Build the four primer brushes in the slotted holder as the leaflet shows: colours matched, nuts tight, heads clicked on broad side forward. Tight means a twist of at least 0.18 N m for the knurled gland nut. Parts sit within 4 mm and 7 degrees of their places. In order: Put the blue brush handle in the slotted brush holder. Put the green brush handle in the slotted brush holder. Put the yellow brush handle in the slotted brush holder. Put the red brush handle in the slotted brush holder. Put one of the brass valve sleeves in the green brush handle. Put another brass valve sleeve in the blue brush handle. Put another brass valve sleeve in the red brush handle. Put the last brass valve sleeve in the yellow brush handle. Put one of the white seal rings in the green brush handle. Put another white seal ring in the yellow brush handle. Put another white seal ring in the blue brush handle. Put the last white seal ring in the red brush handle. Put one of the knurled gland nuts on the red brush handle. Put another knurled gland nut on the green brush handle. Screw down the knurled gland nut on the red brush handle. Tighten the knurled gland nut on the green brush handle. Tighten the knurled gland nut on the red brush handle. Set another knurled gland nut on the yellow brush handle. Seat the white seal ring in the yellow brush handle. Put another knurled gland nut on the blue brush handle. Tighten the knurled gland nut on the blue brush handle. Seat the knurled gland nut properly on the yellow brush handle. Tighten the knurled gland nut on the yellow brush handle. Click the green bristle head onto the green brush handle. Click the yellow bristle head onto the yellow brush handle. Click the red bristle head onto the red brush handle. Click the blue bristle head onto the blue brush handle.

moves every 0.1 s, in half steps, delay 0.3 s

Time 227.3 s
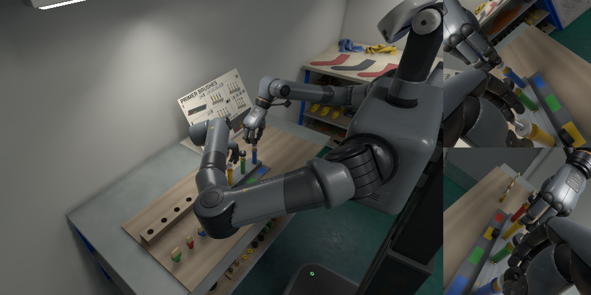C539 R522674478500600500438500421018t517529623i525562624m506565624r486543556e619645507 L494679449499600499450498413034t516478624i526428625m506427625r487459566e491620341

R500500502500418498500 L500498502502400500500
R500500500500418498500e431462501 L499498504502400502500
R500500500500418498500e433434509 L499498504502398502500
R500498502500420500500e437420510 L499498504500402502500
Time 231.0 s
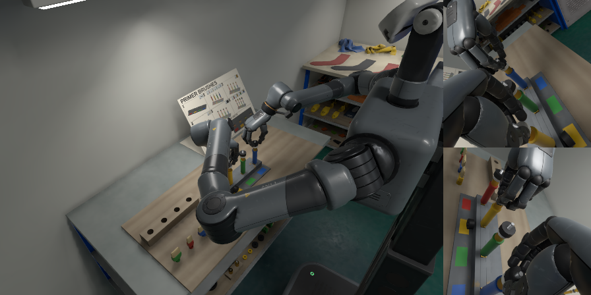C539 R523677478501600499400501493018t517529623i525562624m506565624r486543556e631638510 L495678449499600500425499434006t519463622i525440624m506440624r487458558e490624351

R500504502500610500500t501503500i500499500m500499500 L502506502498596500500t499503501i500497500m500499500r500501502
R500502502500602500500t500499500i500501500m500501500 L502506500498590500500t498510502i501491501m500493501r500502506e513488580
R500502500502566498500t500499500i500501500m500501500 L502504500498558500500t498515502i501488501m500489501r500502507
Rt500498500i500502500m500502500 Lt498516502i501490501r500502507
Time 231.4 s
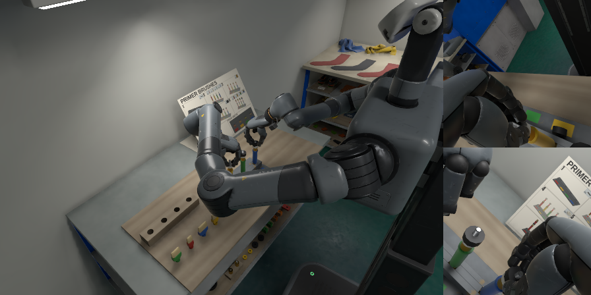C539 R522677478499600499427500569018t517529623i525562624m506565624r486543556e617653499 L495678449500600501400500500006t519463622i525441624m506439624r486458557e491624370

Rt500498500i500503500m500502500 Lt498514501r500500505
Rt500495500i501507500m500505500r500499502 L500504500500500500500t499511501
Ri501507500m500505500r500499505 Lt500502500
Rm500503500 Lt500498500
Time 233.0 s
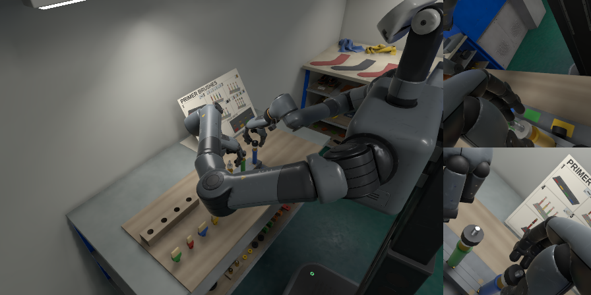C539 R523678479501600501406501535033t517522623i526572624m506572624r487540567e628643508 L495679449499600499408499462034t517479624i526428625m506428625r487460567e490624356

R499498504498396500500 L500502500502404498500
R497498504498398500500 L502500500502404498500e522528451
R496496501498396500500 L502500502502404500500
R496496499498392500500i500501500 L500500502502400500500t500499500i500502500m500501500
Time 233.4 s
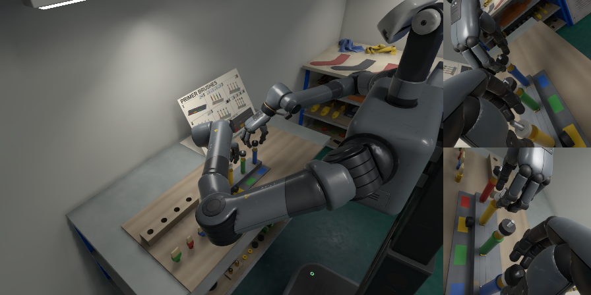C539 R522678479501600501406501465033t517522623i526572624m506572624r487540567e630632513 L494679449499600499449499414034t517479624i526428625m506428625r487460567e491624342

R496496497498390500500t500506500i500495500m500495500 L500500502500400500500t500493500i499506500m500506500
R498498498498390500500t500511500i499489500m500489500 L499500504500400500500t500489500m500511500
R500498498498390498500t500503500i500499500m500499500 L499500504500398502500t500494500i499506500m500505500
R500498498500390498500t501507498i500497499m500498499r500500498 L500500502500398502500t500495500i499506500m500506500
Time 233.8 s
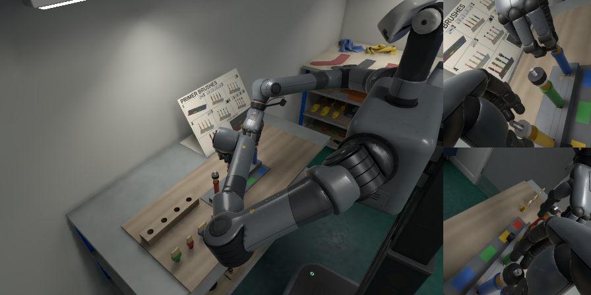C539 R522677479500600501467501406034t517522623i526572624m506572624r487540567e612628514 L494679449501600499529499404033t517479624i526429625m506429625r487460567e497635336

R498498498500418498500t501511497i500496499m500498499r500500497 L500498500500424502500t500498499i500502499m500502499
R498500498500464498500t501512497i500494499m500495499 L500500500499466504500t501493498i500504499m500504499r500500498
R500500498502520498500m500495499r500500497 L500500500500518502500t501488497i500505498m500505498r500500497
R502500498502572500500t500510497i499493498m500494498r500500497 L502500500500564502500t501488497i500506499m500506498
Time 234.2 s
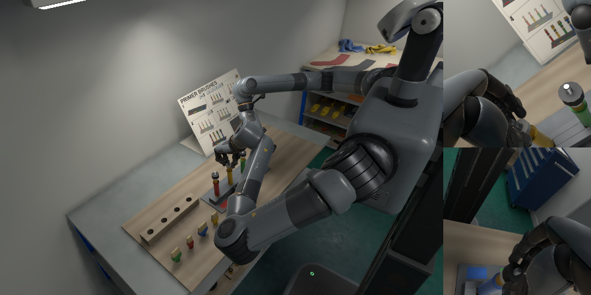C539 R522677479499600500537500407023t517527623i525568624m506567624r487540566e597627509 L494679449501600500582499442018t517471624i525436625m506436625r487460567e501645346

R502500500500600502500 L502500498500588500500i499506498r500500497
R502500502500610502500r500500497e597504527 L502502498500596500500t500496499i500503499m500503499r500500497
R500500502500610502500t502511498 L502504498500598500500t500497499
R500500502498610502500 L502504498500596498500r500499498
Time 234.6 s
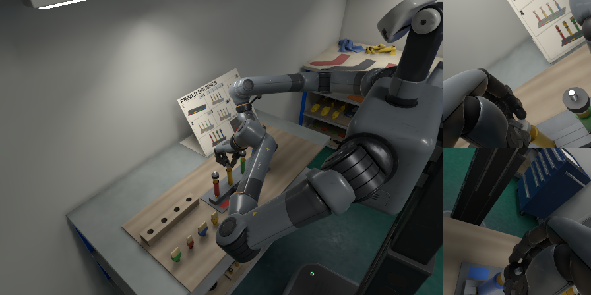C539 R522677478500600500529500404019t516530623i525566624m506566624r487540562e598628510 L494679450500600500578500437012t517467623i525437624m506439624r487459564e500644345

R500500502498610502500i500495499r500501497 L500504498500594498500
R500502500500606502500e573504500 L500504498502594498500
R500500498500604502500e558536485 L500504498502592498500
R500500498499604504500 L498504500500592498500
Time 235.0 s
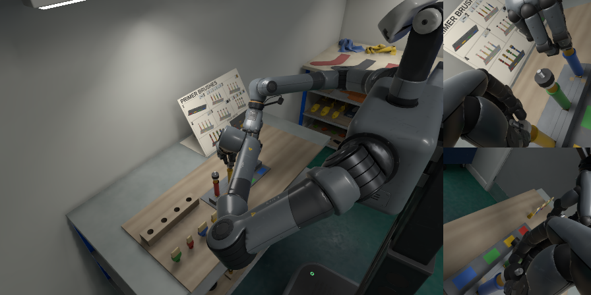C539 R522677479501600500441501419019t516530623i525566624m506565624r487540560e623628515 L494678449499600499508499400011t517467623i525439624m506440624r487459561e495629336

R500500500499606504500t503511497r500501499 L500504500498594498500
R500498500500608502500 L502502500500596498500
R500498500502610502500 L502502500500596498500
R500498500502612502500 L502502500500596500500
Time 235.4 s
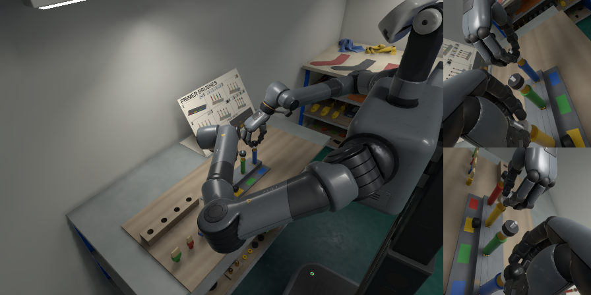C539 R523677479501600500401501484019t516530623i525566624m506565624r487541557e631637511 L494678449499600500443500418011t517468623i525439624m506440624r487458561e491624346

R500498500502612502500t501506498i500497499m500497499e421556456 L502502498500598500500t499498500i500501500m500501500
R500498500502610500500t500501500i500499500m500499500 L502502498498598500500t500499500i500501500m500501500
R500498498502590500500t500499500i500501500m500501500 L502502500498580500500t500501500i500499500m500499500
R498498498502548500500t500499500i500502500m500502500 L502502500498542500500t500502500i500498500m500498500
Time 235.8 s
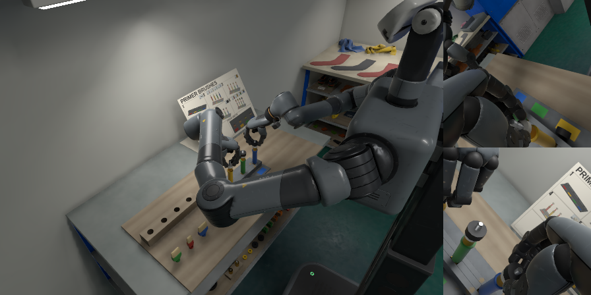C539 R523678479500600499421501561019t517530623i525566624m506565624r486542556e621651502 L495678449500600501403500475011t517467623i525439624m506440624r487458561e491625364

R500498498t500498500i500503500m500503500e482500497 Lt500502500i500497500m500497500
Rt500498500i500503500m500503500 L502502498t500503500i500497500m500496500
Rt500494500i500505500m500504500r500499503 Lt500509500i501491500m500489500r500501502
Ri500503500r500499505 Lt500510500r500501504
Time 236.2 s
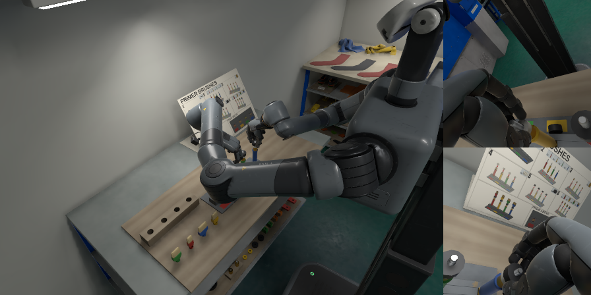C539 R523677479499600500462500592023t516528623i525568625m506567624r486542556e610656495 L495678449501600500402501520015t517469623i525437624m506439624r487458561e492624373

Rr500499505 Lt500507500i501494501r500501505
Rr500499506 Lt500502500m500498501
R500500500500496500500m500501500r500499505 L500500500500498500500r500500502
R500500500500462500500r500499505 L502500500500470500500r500500501
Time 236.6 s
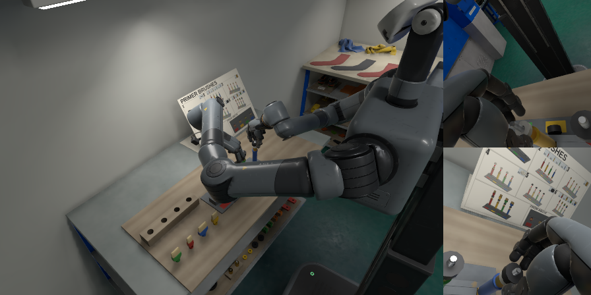C539 R523677479500600500461500592033t516523624i526572625m506571624r487541560e610656495 L495679449500600500402501520032t517478623i526429624m506429624r487459563e492624374

R500500502500422498500 L502500498500438500500e489500443
R500500500500404498500 L502500498500424500500
R500500498500400500500 L500498498500420500500
R500498498498398500500 L500498500500420500500
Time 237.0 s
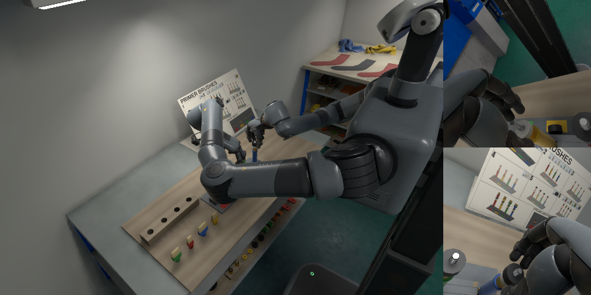C539 R523677479500600500451500587034t516522623i526572625m506572624r487540565e613655497 L495679449500600500401500511034t517479623i526428625m506428625r487460566e492624372

R500500498498398500500e551430541 L500500500502420500500
R500500500498398502500 L498500500502420498500
R500498502498400502500 L498500500502420498500
R498498500498400500500 L500500502500420500500
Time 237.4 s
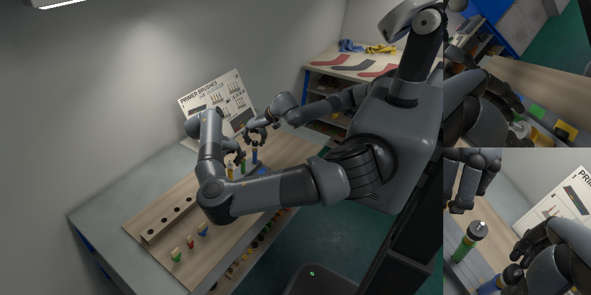C539 R523678479501600500403501522034t516522623i526572625m506572624r487540567e630639510 L495679449499600499415499448034t517479623i526428625m506428625r487460566e490625352

R498498500500400500500 L500500500500420500500
R498498502498400500500 L500500500502420500500
R498498500498400500500 L500500502502420500500
R498498498498398500500 L500500502502420500500
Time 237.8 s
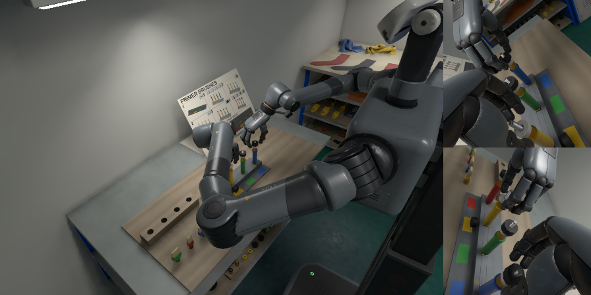C539 R522678479501600501413501450034t516522623i526572625m506572624r487540567e627627515 L495679449500600499459499409034t517479623i526428625m506428625r487460566e492624339

R498498498498398498500t501502500i500498500m500498500 L500500502502420500500t500498500i500503500m500503500
R498498498498398498500t501508500i499493500m500493500 L500500502500420500500t500493500i499509500m500506500
R498500498500398498500t500506500i499494500m500494500 L498500502500420500500t500489500i499506500
R500500498500398498500i500498500m500499500r500500499 L498500502500420502500i499506500m500506500
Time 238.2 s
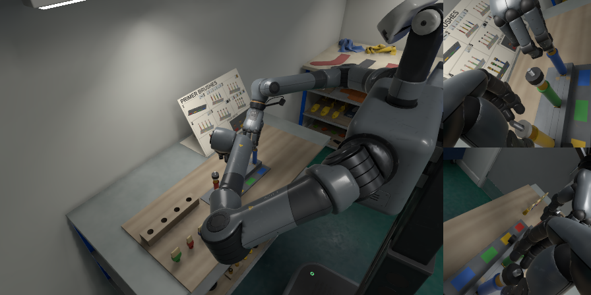C539 R522677479500600501462501408034t516522623i526572625m506572624r487540567e616626515 L494679449500600500510500401034t517479623i526428625m506428625r487460566e494628335

R502498498500404498500t500508498i500497499m500497499r500500497e420482472 L500500500500424502500t500497500i500504500m500506500
R500498498500436498500t501513496i500495498m500496498e448474484 L500500500500450502500t500501500i500502500m500501500
R500500498500480498500t501512497i500494498r500500497 L500500500498484502500t500496499i500503499m500502499r500500499
R502500500500536500500i499493499m500496499r500500497e524492515 L502500500498532502500t501490497i500504498m500502498r500500497
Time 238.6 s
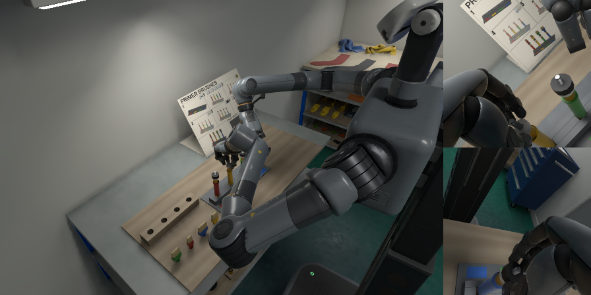C539 R522677478500600500544500410024t517527624i525568625m506567624r487540566e593625508 L494679449500600500570500429017t517469624i525435625m506435625r487460566e499641343

R502500500500584500500r500500497 L502500498500574500500t501491497
R502500500500606500500t502509498i499493499r500500497 L504500499500592500500m500503499r500500497
R500500500500612502500t502510498i499492498m500496499r500500497 L504500499500596500500t501492498i500505499m500503499r500500497
R500500502500612502500 L500500498502596500500t501491498m500504499
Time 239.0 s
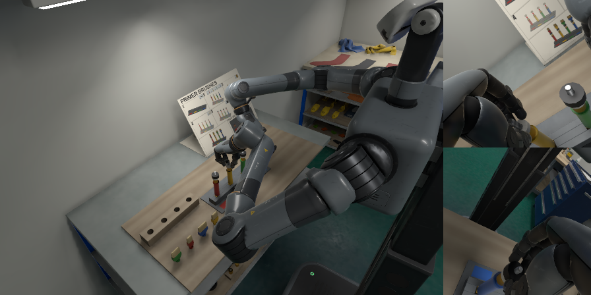C539 R522677478500600500550500414020t516530623i525567624m506565623r487540563e593623509 L494679450500600500573500432015t517469623i525437625m506437624r487460565e499641343

R502500502500610502500i499493498r500501497 L498500498502596498500r500500497
R502502500500606502500 L500500498500592498500t501490497i499507498m500505498r500500497
R502502500500604502500e575504501 L500500500500590498500
R500502498498602502500t503511497r500501499e564544486 L502500500500590498500m500505498r500499498
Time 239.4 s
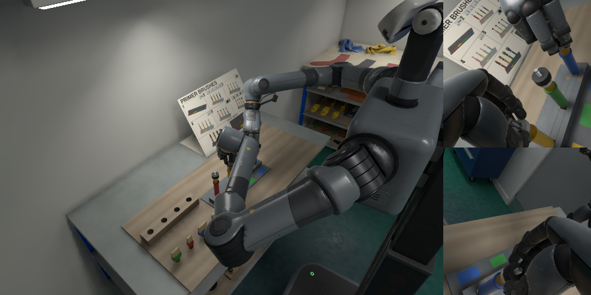C539 R522677479501600501462501407019t516530623i525566625m506565624r487540559e617623516 L494679449499600500503500400013t517467623i525437625m506438624r487460561e494626336

R500500498497600504500e547564477 L502500500500588498500
R500500500499602504500 L502500502500590498500
R500500500502608502500 L502500500500594500500t500489497r500499499
R500498500502610502500 L502500500500596500500
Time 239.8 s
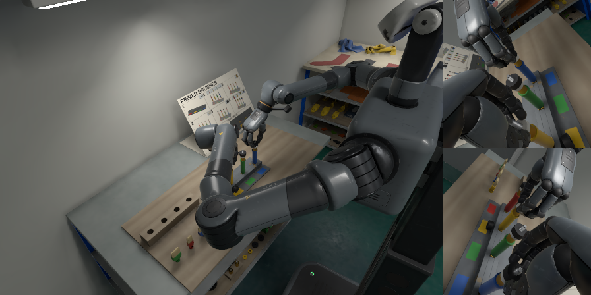C539 R522678479501600500409501460019t516530623i525566624m506564624r487541557e630630514 L495679449499600500440500420013t517467623i525438624m506438624r487459558e490622346

R500498500502612502500 L502500500500598500500
R500498500502612502500t501506498i500497499m500498499 L502500500498598500500t501495498i500503499m500502499
R500498500502612502500t499500500i500499500m500499500 L502502500498596500500t501500500i500499500m500501500r500501501e513486590
R500498500502586500500t500499500i500501500m500501500 L502500500498576500500t501501500m500499500
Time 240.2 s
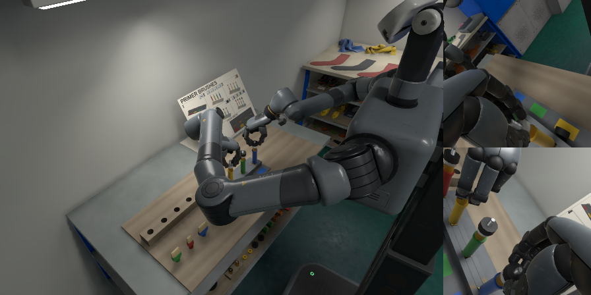C539 R523678479501600499407501537019t517530623i525566624m506564624r487542557e626645507 L495679449500600501403500476012t516467623i525438624m506438624r487458557e490624364

R500498498502542500500t500499500i500502500m500502500 L502500498498538500500t500501500i500498500m500498500
R500498498502512498500t501498500i500503500m500503500 L502500498t500502500i500498500m500497500
Rt501497500i500503500m500504500 Lt500503500i500497500m500496500
Rt501495500i500504500m500505500r500499504 Lt500509500i501492500m500491500r500500503
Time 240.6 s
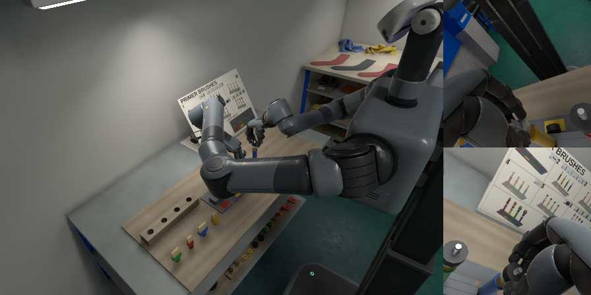C539 R523678479499600499449500586022t515528623i525567625m506565624r487542557e614654498 L495679449500600500406500533015t517469623i525437625m506438624r487459558e492622376

R500500500500500500500t500495500i500502500r500499505 Li501493500r500501505
Rm500503501r500499505 Lm500495501r500501506
Rt500498500r500500506 Lr500501505
R500498500500496500500r500499505 L500500500500496500500r500500504
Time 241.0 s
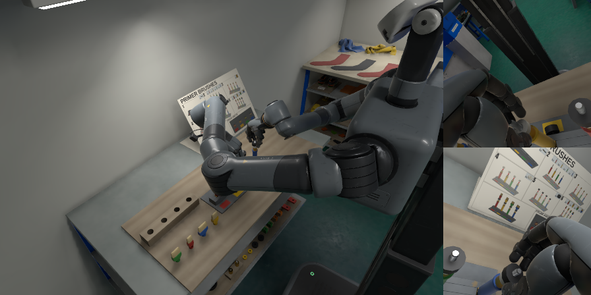C539 R523677479500600500454500589030t517524623i526572625m506570624r487541559e612654497 L495679449500600500407500537026t517474623i526431625m506431624r487459560e492621377

R500500500500462500500 L500500500500468500500
R500500500500424500500r500500502e566460546 L502500498500434500500t500500501
R500500498500404500500 L502500498500416500500
R502500498500398500500 L500498498500412500500e490504416
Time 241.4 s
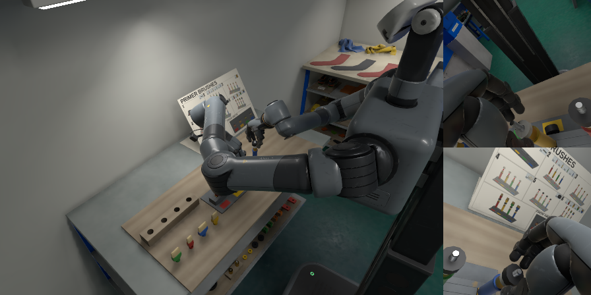C539 R522677479500600500450500586034t517522623i526572625m506572625r487540565e614653499 L495679449500600500406500533034t517478623i526428625m506428625r487460566e492622376

R500500498500398500500 L498498500502412500500
R500500498498398500500 L498500500502412500500
R498500500498398500500 L498502500500412498500e502496417
R498498500498400500500 L498500502502412498500
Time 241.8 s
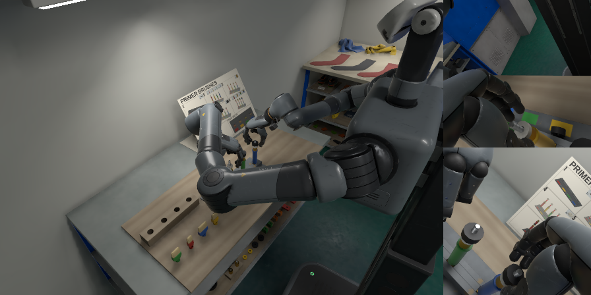C539 R522678479501600501409500542034t517522623i526572625m506572625r487540567e626644507 L495679449500600499402500480034t517478624i526428625m506428625r487460567e490623363

R498498500498400500500 L498500500502412500500
R498498502498400500500 L500500500500410500500
R498498500498400500500 L500500500500412500500
R498498498498398500500 L500500502502412500500
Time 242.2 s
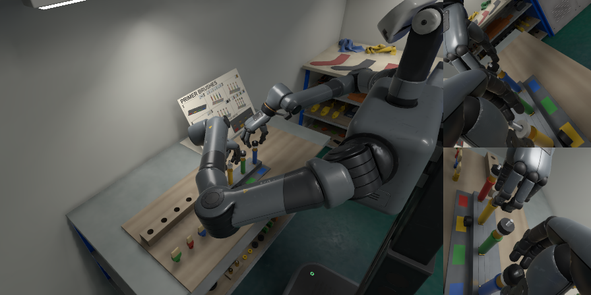C539 R522678479501600501409501459034t517522623i526572625m506572625r487540567e628627515 L494679449500600500442499419034t517478624i526428625m506428625r487460567e491622343

R498498498498398500500 L500500502502412500500
R498498498498398498500t500502500i500498500m500498500 L500500502502412500500t500497500i500502500m500502500
R500498498498398498500t500507500i499492500m500492500 L500498502502412502500t500494500i499507500m500508500
R500498498500400498500t500506500i499494500m500495500 L500498502500412502500i499511500m500510500
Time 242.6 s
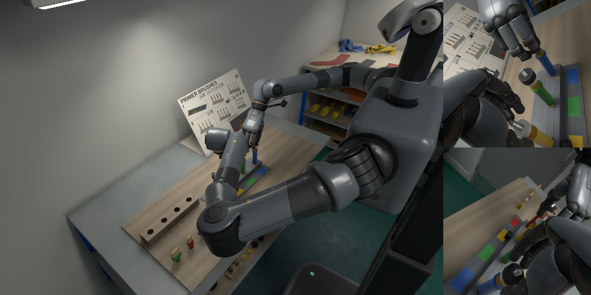C539 R522678479500600501461501408034t517522623i526572625m506572625r487540567e614626515 L494679449500600499504499400034t517478624i526428625m506428625r487460567e494625336

R500500498500400498500i500498499m500498499r500500499 L498500502500412502500t500494500i500505500m500505500
R500500498500402498500t501509498i500497499m500497498r500500497e422478472 L498500502500416502500t500495500i500505500m500504500
R500498498500436498500t501512497i500494499m500495498 L500500500500444502500t500495500m500502500
R500498500502480498500r500500497 L500500500500482502500t500496498i500503499m500503499
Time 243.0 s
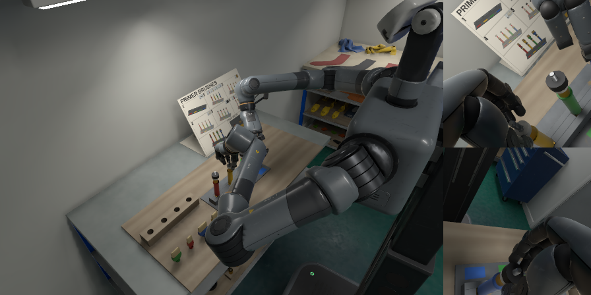C539 R522677478499600500535500406023t517526623i525566625m506566625r487540567e595626509 L494679449501600500564499424021t517473624i525436625m506436625r487460567e497638342

R500500500502534498500i499493498m500495499r500500497 L502500500498530502500t501492497i500505498m500504498r500500497
R502500500500578500500t500508498m500496499r500500497 L502500500498568502500t501490496i500506498m500505497e487460453
R502500502500598502500t501507499i500495499m500497500r500500497 L502500498500584500500t501489497r500500497
R500500502500602502500t501509498i500495499m500497499r500500497 L502500498502588500500t501489497i499507498r500500497
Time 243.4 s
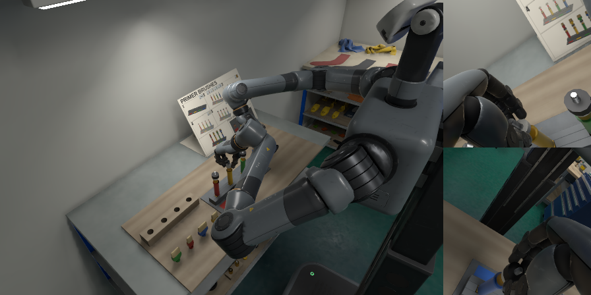C539 R522678478500600500564500423020t517529623i525566625m506565623r487540563e591624508 L494679450500600500584500445016t517470624i525437625m506438625r487460566e498641345

R500500500498602502500t502511498i500494499m500496499e591498526 L502500498502590500500m500504499r500500497
R500500500498602502500t502511497r500501497 L500498498502588500500
R500500500500604502500 L498500500500588498500r500500497
R502500500500604502500 L498500500500588498500
